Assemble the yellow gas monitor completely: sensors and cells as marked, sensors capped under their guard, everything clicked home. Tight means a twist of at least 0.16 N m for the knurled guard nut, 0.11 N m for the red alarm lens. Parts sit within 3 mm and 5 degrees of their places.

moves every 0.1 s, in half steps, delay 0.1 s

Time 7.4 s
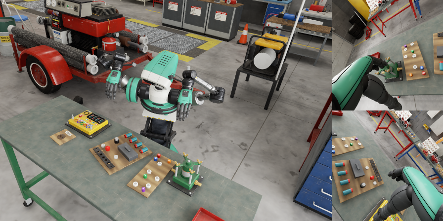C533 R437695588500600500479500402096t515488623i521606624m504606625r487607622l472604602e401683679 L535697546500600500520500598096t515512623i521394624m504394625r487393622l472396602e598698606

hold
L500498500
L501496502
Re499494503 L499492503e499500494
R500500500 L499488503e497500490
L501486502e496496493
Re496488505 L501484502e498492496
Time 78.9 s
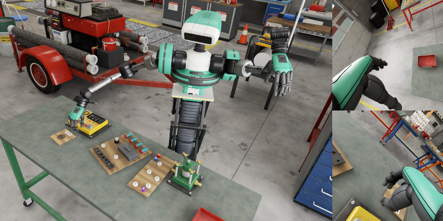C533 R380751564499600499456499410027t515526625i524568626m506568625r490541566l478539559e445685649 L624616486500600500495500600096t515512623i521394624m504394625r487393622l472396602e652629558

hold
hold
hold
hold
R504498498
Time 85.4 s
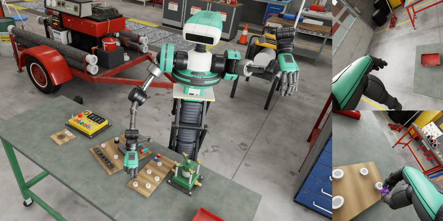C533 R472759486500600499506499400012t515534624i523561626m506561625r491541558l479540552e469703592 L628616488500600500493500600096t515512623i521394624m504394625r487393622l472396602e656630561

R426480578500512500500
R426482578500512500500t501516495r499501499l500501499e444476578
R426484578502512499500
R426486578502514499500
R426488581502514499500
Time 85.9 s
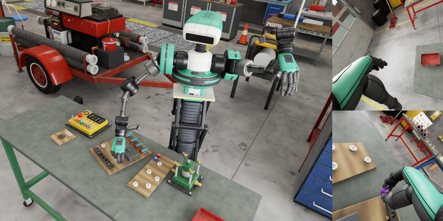C533 R451754509500600499493499400012t515534624i523561626m506561625r490542556l478541551e451697618 L628616488500600500493500600096t515512623i521394624m504394625r487393622l472396602e656629561

R427486580502514499500
R426486578500512500500
R426486578500512500500
R427488580502512499500
R427490580502514499500
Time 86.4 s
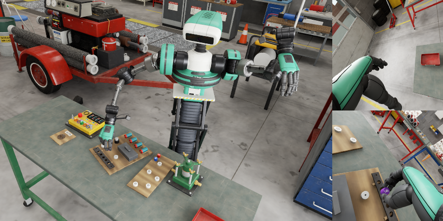C533 R431751530500600498482499402012t515534624i523561625m506561625r490542556l478541551e444685637 L628616488500600500493500600096t515512623i521394624m504394625r487393622l472396602e656629561

R426492581503514501500
R426492581501514502500
R427492583501514502500
R427494583502512499500
R427496580502512499500
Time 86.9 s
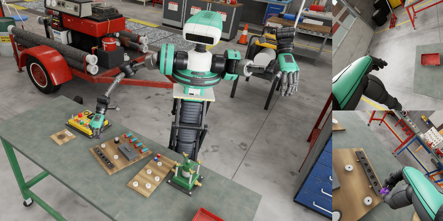C533 R412748551500600499470499405012t515534624i523561625m506561625r490542556l478541551e447683652 L628616488500600500493500600096t515512623i521394624m504394625r487393622l472396602e656629561

R427496580501514502500
R427496580501514502500
R427498580502512499500
R427500580502512499500e521522514
R427502580500514500500e521526509
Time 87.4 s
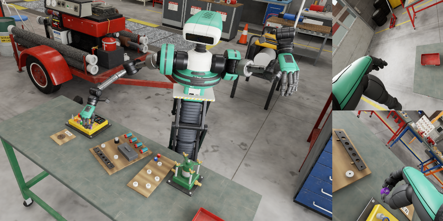C533 R394748570500600499460499408012t515534624i523561625m506561625r490542556l478541551e451683659 L628616488500600500493500600096t515512623i521394624m504394625r487393622l472396602e656629561

R429506579501514502500
R429508579501512502500
R429512579500512500500
R434518572500512500500
R445526559501510502500
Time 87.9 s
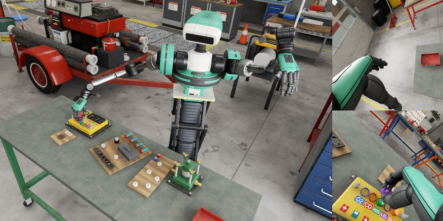C533 R373751592500600498448499414012t515534624i523561625m506561625r490542556l478541551e453687659 L628616488500600500493500600096t515512623i521394624m504394625r487393622l472396602e656630561

R462530543503508501500
R479530525
R491520512
R497510504
hold
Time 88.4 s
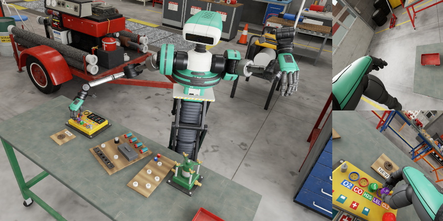C533 R367757599500600499445499416012t515534624i523561625m506561625r490542556l478541551e452688655 L628616488500600500493500600096t515512623i521394624m504394625r487393622l472396602e656630561

hold
hold
R502504499
R504510500
R503512501
R500512500
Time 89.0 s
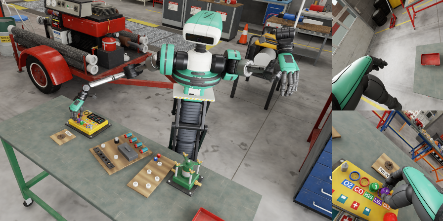C533 R367758599500600499445500416012t515534624i523561625m506561625r490542556l478541551e452689655 L628616488500600500493500600096t515512623i521394624m504394625r487393622l472396602e656630561

R499512498
R500514500
Rm500493497r500501500
hold
R501510502
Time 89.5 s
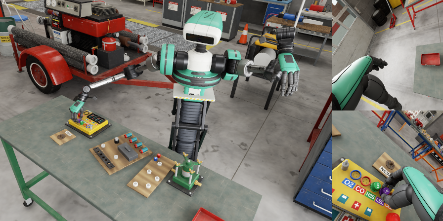C533 R367760599499600499445499416012t515534624i523560625m506561625r490542556l478541551e452690653 L628616488500600500493500600096t515512623i521394624m504394625r487393622l472396602e656630561

hold
R501508502t501513496i499493498m500495498
R501504502t500504499i500498500m500498500
R501500502t500499500i500501500m500501500
R501500502t500499500i500501500m500501500
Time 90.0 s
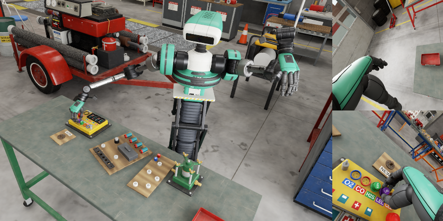C533 R367760599500600499445499416014t514533624i524561626m506562625r490543556l478541551e452690654 L628616488500600500493500600096t515512623i521394624m504394625r487393622l472396602e656630561

R501500502t500498500i500502500m500502500
Rt500498500i500502500m500502500
R500498500t500494500i500506500m500506500r500499501l500499501
Rr500498504l501498503
R499494498t501496500m500503500r500499504l501498505
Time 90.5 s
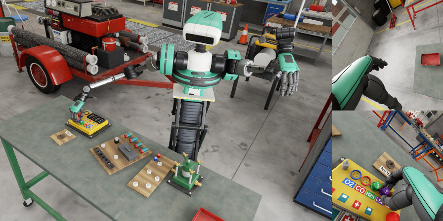C533 R367760599500600499445499416023t514528624i524565626m506566625r490542557l478541552e452690654 L628616488500600500493500600096t515512623i521394624m504394625r487393622l472396602e656630561

R500488500r500499507l500499503
R500482500l500500502
R497482495r500499505l500500502
R491484487r500500502
R484492479r500500502
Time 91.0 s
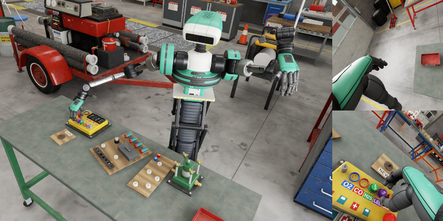C533 R366756598500600499445499416027t515526624i524568626m506568625r490540565l478539557e451688654 L628616488500600500493500600096t515512623i521394624m504394625r487393622l472396602e656630561

R482502476l500500502
R488508482
R496512493
R500516500l501500501
R502524504
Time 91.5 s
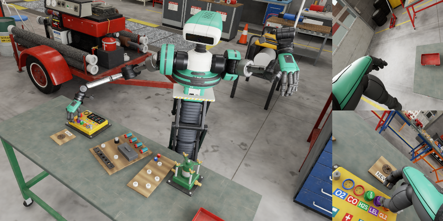C533 R364757594500600499445499416029t515525624i524568626m506568625r490540566l478539559e449688649 L628616488500600500493500600096t515512623i521394624m504394625r487393622l472396602e656630561

R500530504t500502500
R500534504t500502500
hold
Rt501503500
R498534505t501503501
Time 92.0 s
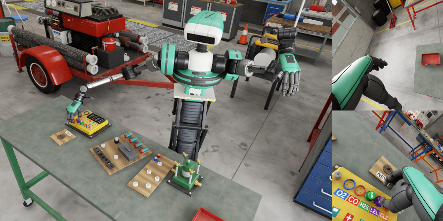C533 R364757594500600500445500416029t514524624i524568626m506568625r490540566l479539559e448688647 L629616488499600500493500600096t515512623i521394624m504394625r487393622l472396602e656630561

hold
R498532505t501504501
R499520507t502505500
R499508507t502502500i500503499m501503500
R499494503496502502500e507496521
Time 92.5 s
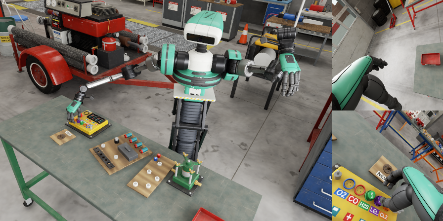C533 R364757594500600501445501416027t515526625i524568626m506568625r490540566l479539559e448688648 L628616488499600500493500600096t515512623i521394624m504394625r487393622l472396602e656630561

R505482497t501499500i500502500e506492524
R528474485496506502500t500498500m500501500e512492539
R555474475498510501500t499497499e523496551
R579478464500512500500t499498500
R589486454500514500500
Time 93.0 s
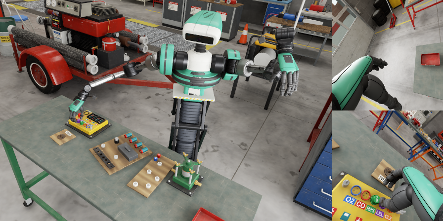C533 R372752590500600499441499419032t515524624i524571626m507571625r490540566l479539559e451686656 L628616488500600500493500600096t515512623i521394624m504394625r487393622l472396602e656630561

R594494451500516500500t500499500
R593498450499516498500
R593498450499516498500
R595498449499516498500
R596500450500516500500
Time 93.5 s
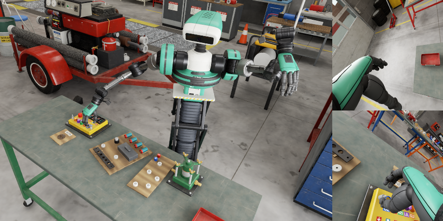C533 R399751576500600499429499430033t515523624i524571626m506571625r490540566l479539559e461691666 L628616488500600500493500600096t515512623i521394624m504394625r487393622l472396602e656629561

R596502450500516500500
R594502451499516498500
R594504451499516498500e524538480
R594506451500516500500e521536475
R594506451500516500500
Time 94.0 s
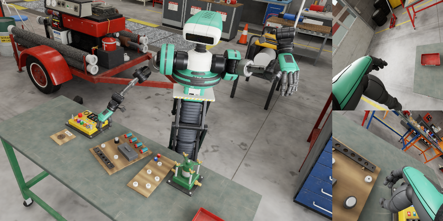C533 R425752564499600499419499441033t515523624i524571626m506571625r490540566l479539559e469702662 L628616488500600500493500600096t515512623i521394624m504394625r487393622l472396602e656630561

R596504450502514499500
R596506450502514499500
R594506451499516498500
R594508451499516498500e528538446
R596508450500514500500
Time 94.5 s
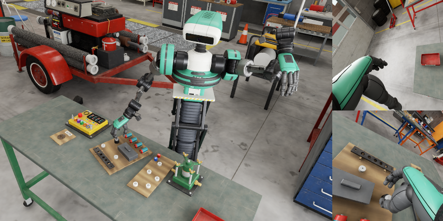C533 R448753553500600499412499453033t515523624i524571626m506571625r490540566l479539559e475711652 L628616488500600500493500600096t515512623i521394624m504394625r487393622l472396602e656629561

R594510451502514499500
R595510453502516499500
R597512452500516500500
R596512450499516498500
R594514451499514498500e547516431
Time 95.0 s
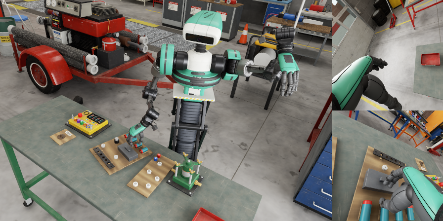C533 R476756539500600499405499468033t515523624i524571626m506571625r490540566l479539559e490721632 L628616488500600500493500600096t515512623i521394624m504394625r487393622l472396602e656630561

R594516451500514500500e527508428
R592518455500514500500e533504430
R581520461500514500500e545504440
R566520467499512498500
R547520477
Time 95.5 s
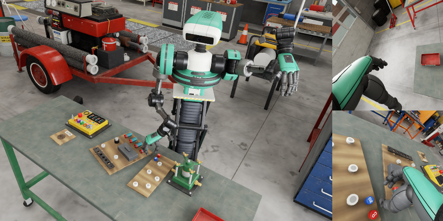C533 R498761527499600499402499480033t515523624i524571626m506571625r490540566l479539559e501723616 L628616488500600500493500600096t515512623i521394624m504394625r487393622l472396602e656630561

R527518488501504497500
R511512494
R502504499500500500500
hold
hold
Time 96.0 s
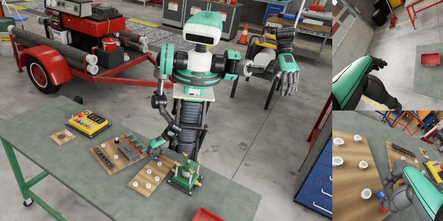C533 R502764526500600499402500482033t515522624i524571626m506571625r490540566l479539559e504722613 L628616488500600500493500600096t515512623i521394624m504394625r487393622l472396602e656630561

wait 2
R504506503
R506514503
R506520503
R504520503t500502500i500497500m500498500
R501516502t500508500i500491500m500492500
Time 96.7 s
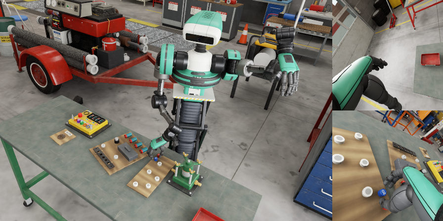C533 R503767526500600499402500482033t515523624i524570626m506571625r490540566l479539559e504723614 L628616488500600500493500600096t515512623i521394624m504394625r487393622l472396602e656630561

R500512500t500512500i500488500m500488500
R500508500i500494500
Rt500504500i500495500m500495500
Rt500502499i499497499m500500499
Rt501508497i499493498m500497498r500500497l500500499
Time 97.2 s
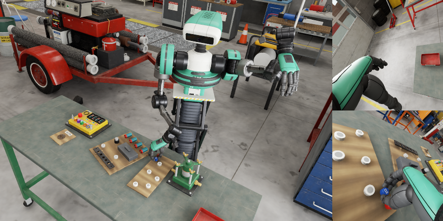C533 R503769526500600499402500482015t515531625i524561626m507560626r490540566l479539559e504723614 L628616488500600500493500600096t515512623i521394624m504394625r487393622l472396602e656630561

Rt501512496i499493497m499495497l500500497
Rr500500497l501500497
R500498500t502512496i499492497m499494498r500500497
R496488502i498492498r500500497l501501498
R488476507500498500500t502513497l500500498
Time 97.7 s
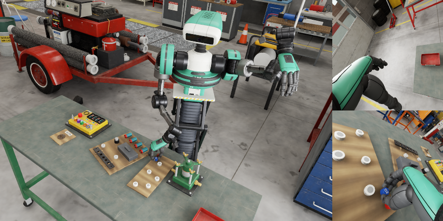C533 R503769526500600500402500482012t515532624i524560625m506559624r490540562l479539556e504723614 L628616488500600500493500600096t515512623i521394624m504394625r487393622l472396602e656630561

R468470517500494500500t502513496r500500497l500500498
R449468528500490500500i498491497l500500498e452498533
R430464535500488500500t502514496r500501497l500501498e431494544
R416462543500486500500l500501498e425488554
R411466546500484500500r500501498e429484561
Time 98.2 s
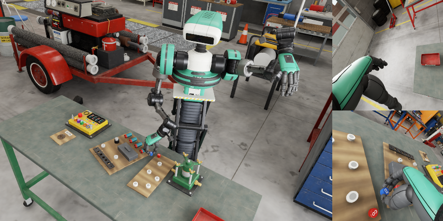C533 R493762531500600499403500475012t515533624i523560626m506559625r490540559l479540553e495722621 L628616488500600500493500600096t515512623i521394624m504394625r487393622l472396602e656629561

R411466546500482500500t502516494i499489496m500494497l500501499
R411468546500482500500t502517494r499501498l500501499
R411470546501482502500i498489496
R409472547501484502500r500501499
R409472547500484500500
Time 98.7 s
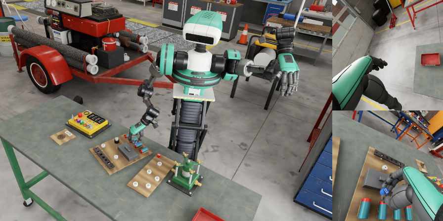C533 R467752545500600500409499458012t515533624i524559626m506559624r490542556l478542551e475714642 L628616488500600500493500600096t515512623i521394624m504394625r487393622l472396602e656630561

R410474548500482500500e456450569
R408474549501482502500e462446568
R408476548501484502500e472450563
R408480548500484500500e482452560
R408482549498482501500
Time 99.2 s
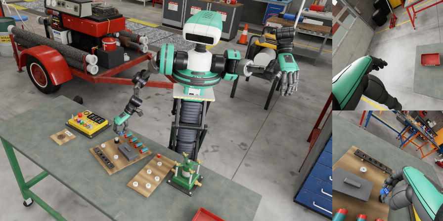C533 R443746557500600500417500444012t515533624i524560626m506559624r490542556l478542551e466701659 L628616488500600500493500600096t515512623i521394624m504394625r487393622l472396602e656630561

R408482549498482501500
R408486549501482502500
R406488549501484502500
R406492549500484500500e505488518
R407496550500482500500e508502507
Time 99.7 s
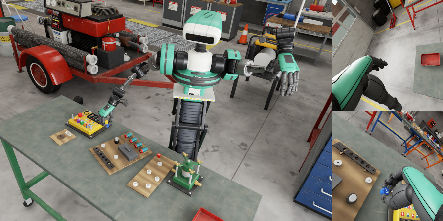C533 R421742568499600500426499432012t515533624i524560626m506559624r490542556l478542551e464692668 L628616488500600500493500600096t515512623i521394624m504394625r487393622l472396602e656629561

R408502549500482500500e499498503
R410510548501482502500e493502492
R412524548501482502500e488502486
R419536544500484500500e482498483
R437548534498486501500
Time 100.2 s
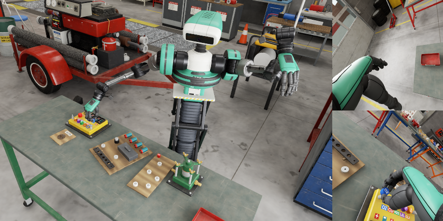C533 R394745582500600500440500420012t515533624i524560626m506559624r490542556l478542551e462691666 L628616488500600500493500600096t515512623i521394624m504394625r487393622l472396602e656630561

R458554523499490503500
R480548513501496502500
R494534506500498500500
R499518503
hold
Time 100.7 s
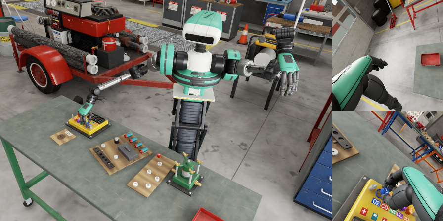C533 R385757586500600499445499417012t515533624i524560626m506559624r490542556l478542551e460693662 L628616488500600500493500600096t515512623i521394624m504394625r487393622l472396602e656630561

hold
hold
R502504499
R504508498
R504512498
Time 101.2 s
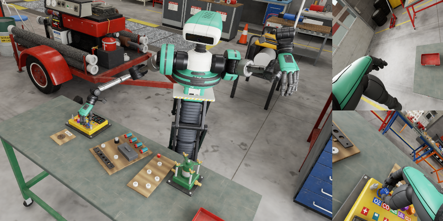C533 R386758586500600499445499417012t515533624i524560626m506559624r490542556l478542551e460694662 L628616488500600500493500600096t515512623i521394624m504394625r487393622l472396602e656630561

R502512499
R500512500
R500514500
hold
R503508501502500499500t502516495i498489496m500495499r499501500
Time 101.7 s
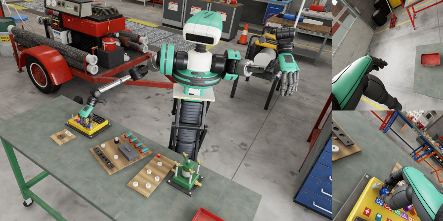C533 R386760586499600498445498417012t514533624i524559625m506559624r490542556l478542551e461695661 L628616488500600500493500600096t515512623i521394624m504394625r487393622l472396602e656630561

hold
hold
R501504502t501508498i499494498m500497499
R501500502t501500500i500501500m500500499r501500500
R501500502t500499500m500501500
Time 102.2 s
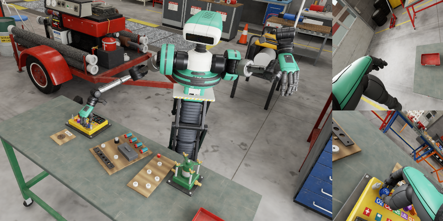C533 R386760586500600499445499417013t514532624i524560625m506559625r490543556l478542551e461694661 L628616488500600500493500600096t515512623i521394624m504394625r487393622l472396602e656630561

Rt500499500i500502500m500502500
Rt500498500i500502500m500502500
R501498502t500498500i500503500m500503500
Rt501495500i500507500m500506500r500498503l500500502
R500494500t501497500i500506500m500507500r499499504l500499503
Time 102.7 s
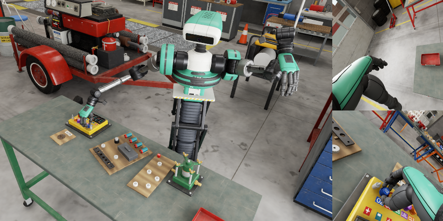C533 R386760586500600499445499417021t514529624i524564626m506564625r491542557l478542551e461694661 L628616488500600500493500600096t515512623i521394624m504394625r487393622l472396602e656630561

R499488498t501497500i500504500m501504500r500497505l501497504
R499482498r500499506l501498505
R496480493l500500503
R491484487r499501503l500500503
R487492480m500500501r499500502
